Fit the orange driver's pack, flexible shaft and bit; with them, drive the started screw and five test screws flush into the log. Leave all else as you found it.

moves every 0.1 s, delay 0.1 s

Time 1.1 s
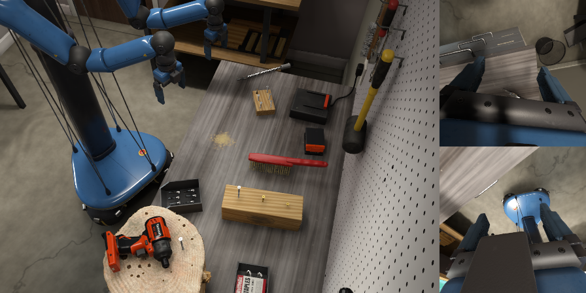C553 R455754500500600500433500426094e379719509 L495780588500600500567500574094e417737594

hold
R502498499500499500500 L501499502500497500500
R505495496500496499500 L504498504500492500500
R508492493500493499500 L507496507500488499500
R510489491499492499500 L508495509500484499500
R511487490499491499500 L509495510500482499500
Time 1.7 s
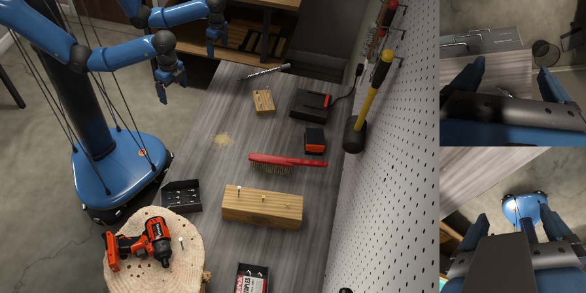C553 R457752498501600500439501421094e381718508 L497778590501600500556500583094e419737594

R511487490500491499500 L509495510500482499500
R511486491500491499500 L509495510501482499500
R510487491499491499500 L510494510501481499500
R509487490499491499500 L509494510500481499500
R509487490499490499500 L509495510500482499500
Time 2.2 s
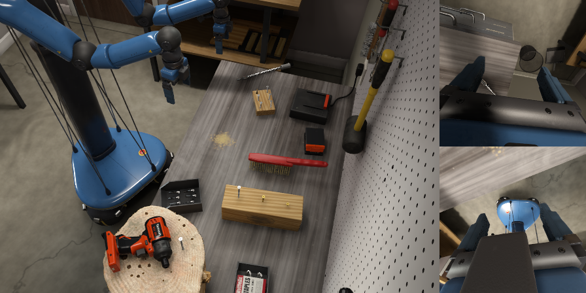C553 R463745493503600499453500412094e386712506 L503776595502600501523498597094e423735595

R509486490499490499500 L509495510500482499500
R509486491499491500500 L509495511500482499500
R508486491500491500500 L508495511500482499500
R508486491500491499500 L509494510500482499500
R508486490499491499500 L509494510500482499500
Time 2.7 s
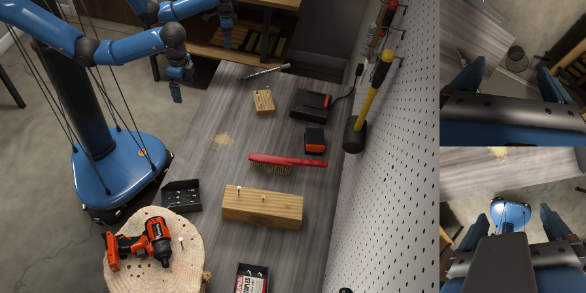C553 R468737488504600499470500405094e391706503 L508773601503600502488498599094e428734597

R508486490499491500500 L508494511500482499500
R507486491499490500500 L508494511500481499500
R507486491500490500500 L508494510500481499500
R507486491500491499500 L509494510500482499500
R507486491499491499500 L508494511500482499500
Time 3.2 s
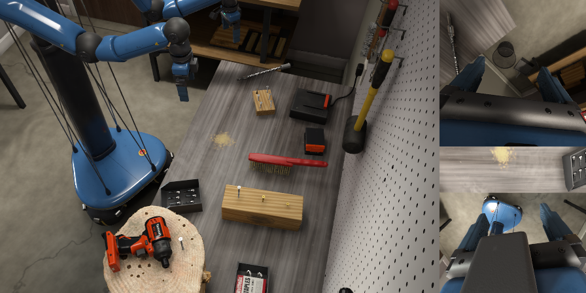C553 R472730482505600499488499401094e396699500 L513770607504600503454499589094e432732599

R507486491499490499500 L508494511500482499500
R508485491499490499500 L508493510500482498500
R507485491499491499500 L508494510500482498500
R507485491499491499500 L508494511500482499500
R506486491499491499500 L508493511499482499500
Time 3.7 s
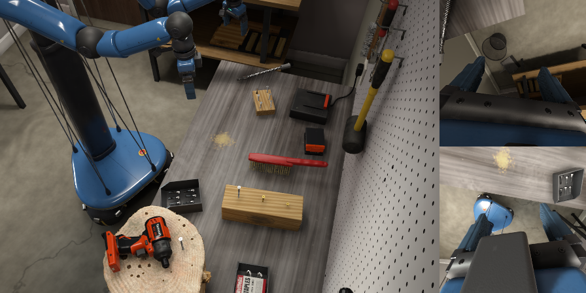C553 R476722477507600498506498400094e399692497 L517767612505600505427501568094e437729601

R507485490499490499500 L507494511499482498500
R506486490499490499500 L507494511500482498500
R506485491499491499500 L507493511500481499500
R506485491499491499500 L507493511500481499500
R506485491499490499500 L507493511500482498500
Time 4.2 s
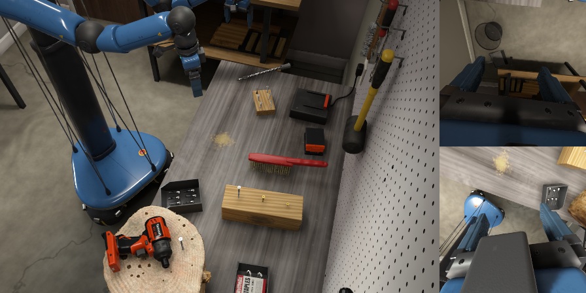C553 R480714472509600498524496403094e402684494 L521763619506600506408503538094e441726603

R506485491499490499500 L507494511500482498500
R505485491499490499500 L507494511500482498500
R505485491499490498500 L507493511499482498500
R505484491498491498500 L507493511499482498500
R504484492498491498500 L507493511500482499500
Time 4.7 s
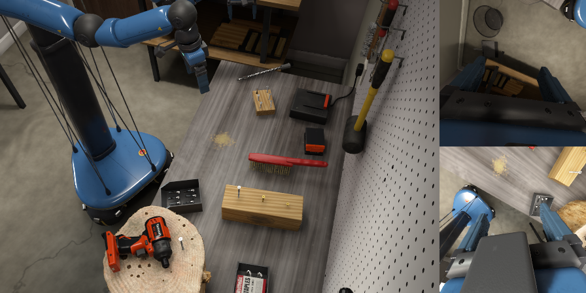C553 R483706467512599498542493410094e404676490 L526760625507600507400507504094e445723606

R505484492499490498500 L506493511500482499500
R505486491499490499500 L506493511500482498500
R504485491498491499500 L507493511500482498500
R503486492498492498500 L506494510499483498500
R503489494499493499500 L504494508499487498500
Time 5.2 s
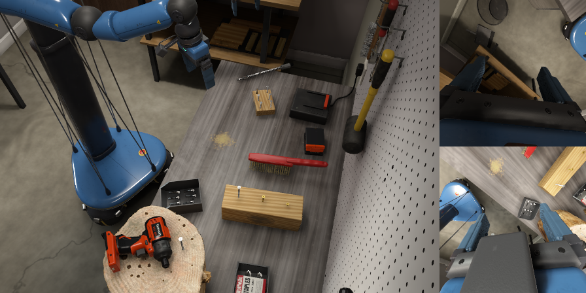C553 R486698462515599497557489419094e406668488 L530757631507599509405509470094e450720608

R502492496499495499500 L502496505500492499500
hold
hold
L500499500500500500500
B501500499
B503500496
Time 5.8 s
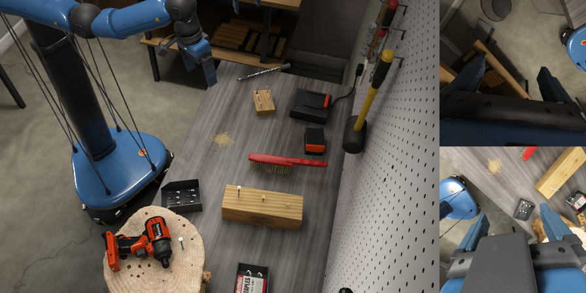C553 R487696461516599497562487422094e406665487 L531755632507599509409510460094e451718609

B507501491
L500500499 B511501486
B514501482
B517501479
B520502475
